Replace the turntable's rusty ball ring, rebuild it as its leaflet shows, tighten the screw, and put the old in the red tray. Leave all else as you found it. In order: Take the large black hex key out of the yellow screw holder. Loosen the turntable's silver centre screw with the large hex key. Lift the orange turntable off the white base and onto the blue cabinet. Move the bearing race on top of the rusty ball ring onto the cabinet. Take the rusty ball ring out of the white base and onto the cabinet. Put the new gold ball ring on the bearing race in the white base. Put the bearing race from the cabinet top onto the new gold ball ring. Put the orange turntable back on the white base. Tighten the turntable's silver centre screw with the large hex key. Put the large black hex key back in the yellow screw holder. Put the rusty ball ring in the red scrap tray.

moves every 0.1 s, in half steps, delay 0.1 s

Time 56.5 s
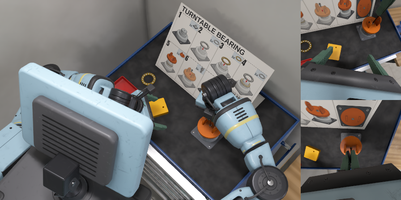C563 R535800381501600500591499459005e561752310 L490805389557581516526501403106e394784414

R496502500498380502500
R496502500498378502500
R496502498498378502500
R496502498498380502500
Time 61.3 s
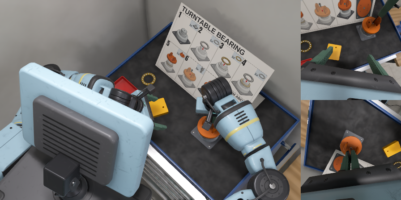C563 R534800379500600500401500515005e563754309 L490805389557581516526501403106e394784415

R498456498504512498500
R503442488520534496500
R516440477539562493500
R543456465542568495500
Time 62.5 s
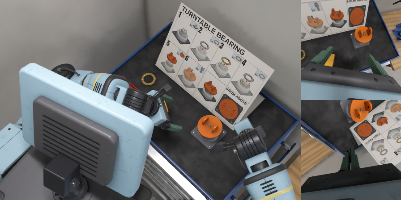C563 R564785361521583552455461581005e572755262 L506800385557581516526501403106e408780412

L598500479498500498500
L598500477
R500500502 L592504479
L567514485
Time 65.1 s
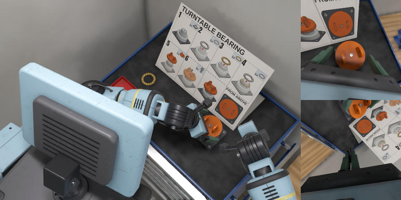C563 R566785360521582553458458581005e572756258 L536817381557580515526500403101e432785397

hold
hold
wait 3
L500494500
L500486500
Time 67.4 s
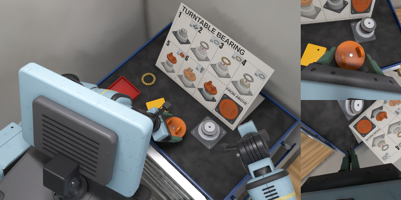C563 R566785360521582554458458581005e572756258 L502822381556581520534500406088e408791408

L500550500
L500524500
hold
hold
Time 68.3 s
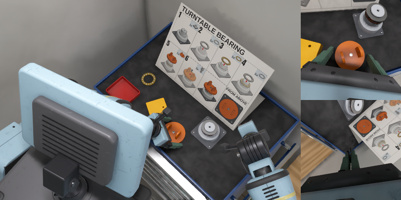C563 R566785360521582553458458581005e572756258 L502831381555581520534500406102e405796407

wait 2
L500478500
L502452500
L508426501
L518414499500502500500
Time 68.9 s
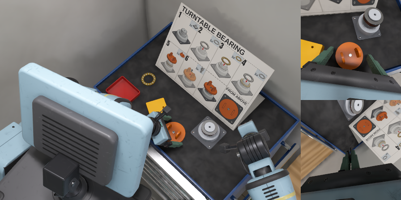C563 R566785360521582553458458581005e572756258 L502826381556581520534500406102e406794407

L546420500500504500500
L576438498500506500500
L596464497500506500500
L602486498500506500500
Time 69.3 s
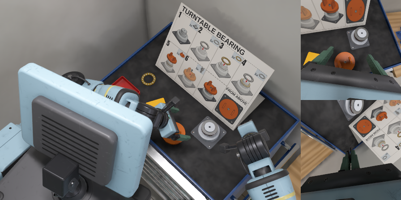C563 R566785360521582553458458581005e572756258 L515809381556581519531500405102e421784405

L592498499500506500500
L574502500500506498500
L544508499
L518514501
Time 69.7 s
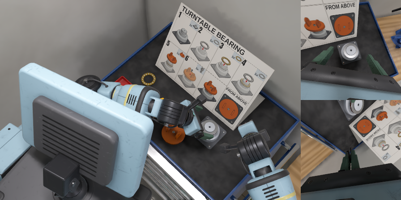C563 R566785360521582553459458581005e572756258 L532808380557581516527500404102e431781400

L504512502
L502508500500500500500
hold
L500502500
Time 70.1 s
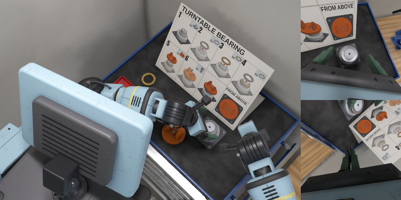C563 R566785360521582553458458581005e572756258 L534810381557581516527500404102e432782398

hold
hold
L506520504500500500475
L514538507
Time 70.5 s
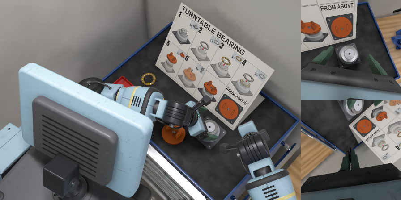C563 R566785360521582553458458581005e572756258 L534811381557580516527500404102e432782398

L512540505
L506530502
L500516500
hold
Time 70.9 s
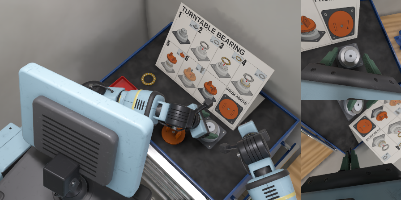C563 R566785360521582553458458581005e572756258 L536819382557581516527500404077e433785397

L500500500
hold
L500500500500500500474
hold
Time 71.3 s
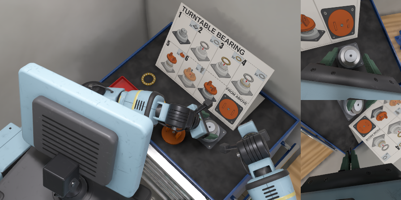C563 R566785360521582553458458581005e572756258 L536819382557581516527500404077e433786397

hold
hold
hold
hold
L500484500500500500504
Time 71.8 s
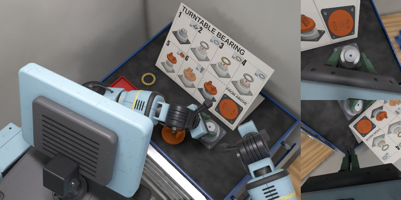C563 R566785360521582553458458581005e572756258 L536819382557581516527500404058e433785397

L498468498
L491460489500502500500
L478466476500504500500
L457478453500508500500
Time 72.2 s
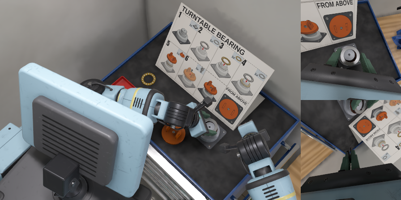C563 R566785360521582553458458581005e572756258 L535812380557581516526500403058e433783398

L439492431500510500500
L432502423500510500500
L434508425500512502500
L445532438500510502500
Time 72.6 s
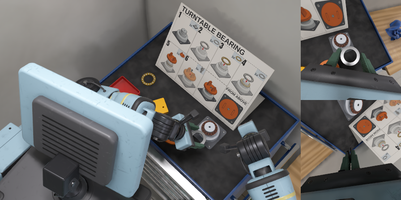C563 R566785360521582553458458581005e572756258 L522811366559580512519500402058e428785400

L459558453500506500500
L480578474500504500500e480540496
L495580492
L500566502
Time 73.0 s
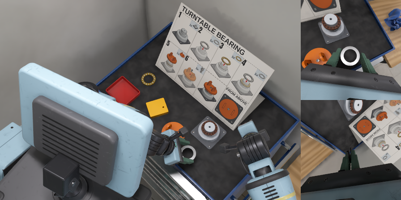C563 R566785360521582553458458581005e572756258 L515823357559580509515501401058e424792400

L500544500
L500522500
hold
hold
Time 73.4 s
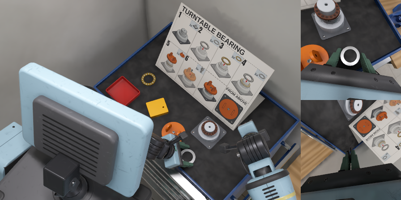C563 R566785360521582553458458581005e572756258 L515832357559580509514500401058e422797399

L500500500500500500514
hold
hold
hold
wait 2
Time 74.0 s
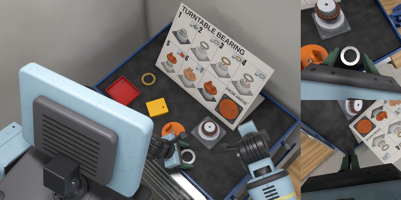C563 R566785360521582553458458581005e572756258 L515832357559580509514500401072e422797399

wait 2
L500478500
L500454500
L504432504
L511420513500498502500
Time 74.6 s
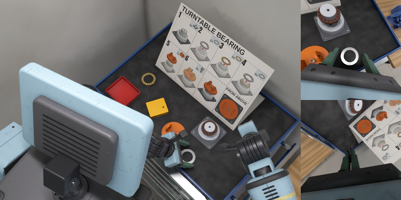C563 R566785360521582553458458581005e572756258 L515827358559580509515500401072e423795399

L529424536500494502500
L548440558500490500500
L561466571500488500500
L564486577500488500500
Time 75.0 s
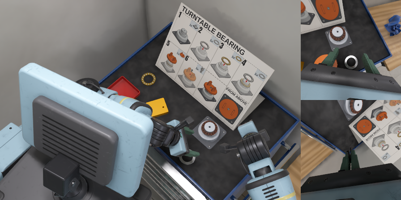C563 R566785360521582553458458581005e572756258 L521812365558581511519500402072e428786401

L557500569500490500500
L546504554500492498500
L528508532
L511512515
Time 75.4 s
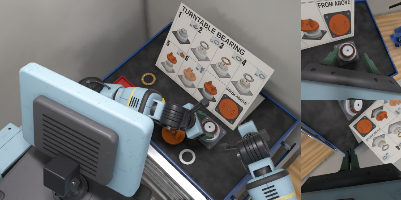C563 R566785360521582553459458581005e572756258 L533810379557581515526500403072e432782399

L502512504
L500508500500498500500
hold
hold
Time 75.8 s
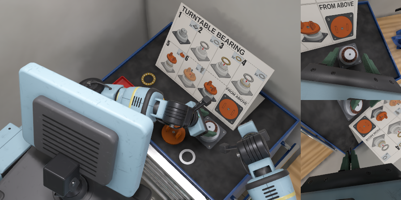C563 R566785360521582553458458581005e572756258 L534812381557581516527500404072e433783398

hold
L506520502500500500505
L512538505
L510542503
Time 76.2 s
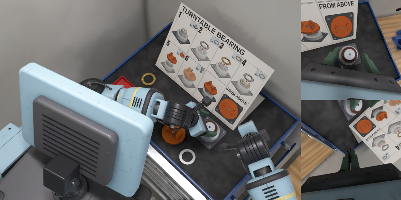C563 R566785360521582553458458581005e572756258 L535814381557581516527500404072e433783398

L504530502
L500516500
L500506502
hold
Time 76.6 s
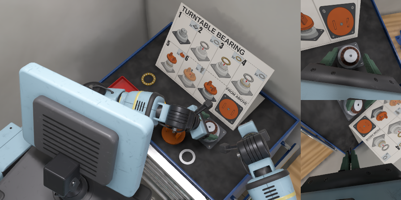C563 R566785360521582553458458581005e572756258 L536820381557581516527500404077e433786397

hold
L500500500500500500473
hold
hold
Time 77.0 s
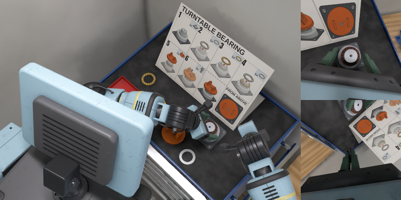C563 R566785360521582553458458581005e572756258 L536821382557581516527500404073e433787396

hold
hold
hold
L500484498
L498466500
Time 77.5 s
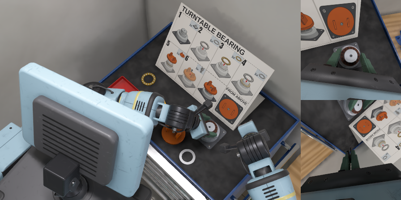C563 R566785360521582553458458581005e572756258 L536821382557581516527500404058e433787397

L493452510500498500500
L480456523500496500500
L460470549500490500500
L440488574500482502500
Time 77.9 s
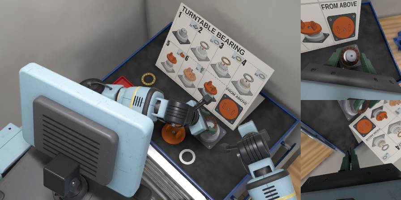C563 R566785360521582554458458581005e572756258 L534812384557580517529500404058e432783399

L431498585500480502500
L429500585500480500500
L429500585500478500500
L431504583500478500500
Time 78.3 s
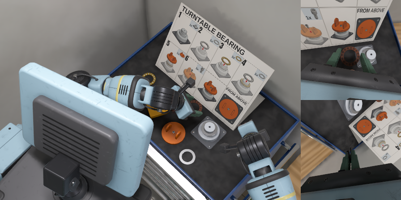C563 R566785360521582553458458581005e572756258 L520811401554581525541500409058e419783407

L442526572500482500500
L456552555500486500500e449520510
L476576530
L493584512
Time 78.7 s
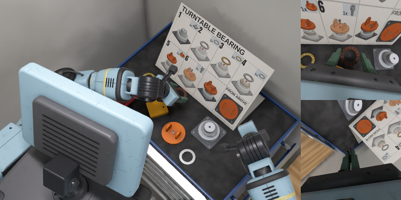C563 R566785360521582553458458581005e572756258 L508816416550581531553500415058e406786411

L500572502
L500546498
L500522498
hold
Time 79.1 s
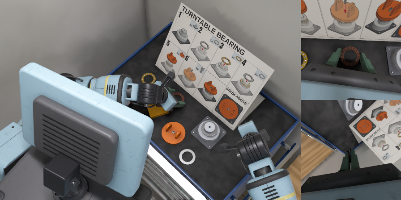C563 R566785360521582553458458581005e572756258 L507831417550581532554500416058e404792409

hold
hold
L500502500500500500514
hold
